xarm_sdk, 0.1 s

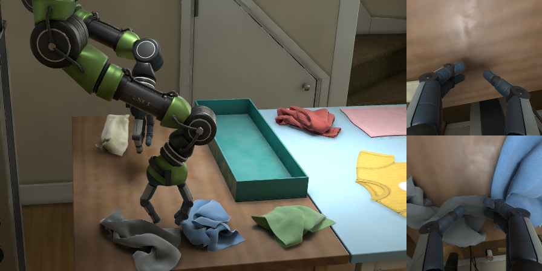R 303 -289 42, 1 -1 -100, 100 -8 1, 32, tips 0 -25 145, 12 24 146, -12 24 147. L 273 8 93, 0 0 -100, -34 -94 0, 32, tips 0 25 145, 12 -24 146, -12 -24 146. Base. Camera 127 -1543 788, 18 90 -39, 98 -18 4
right.set_servo_cartesian([302.8, -289.5, 41.8, 179.2, 0.2, 85.6])
right.set_gripper_position(215)
right.move_thumb(0.0, -25.0, 145.5)
right.move_index(11.5, 24.1, 146.5)
right.move_middle(-11.5, 23.9, 146.6)
left.set_servo_cartesian([273.5, 8.4, 92.8, 180.0, 0.0, -20.1])
left.set_gripper_position(216)
left.move_thumb(0.0, 25.1, 145.1)
left.move_index(11.5, -23.7, 146.5)
left.move_middle(-11.5, -24.3, 146.3)
base.move(0.0, 0.0, 0.0)

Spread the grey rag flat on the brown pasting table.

right.set_servo_cartesian([303.5, -289.5, 23.8, 179.7, 0.3, 85.4])
right.move_thumb(0.0, -24.7, 145.6)
right.move_index(11.5, 23.4, 146.9)
right.move_middle(-11.5, 23.6, 146.5)
left.set_servo_cartesian([273.4, 8.4, 92.9, 180.0, 0.0, -20.1])
left.set_gripper_position(217)
left.move_thumb(0.0, 25.4, 145.1)
left.move_index(11.5, -24.0, 146.6)
left.move_middle(-11.5, -24.2, 146.4)
base.move(-0.1, 0.0, 0.0)
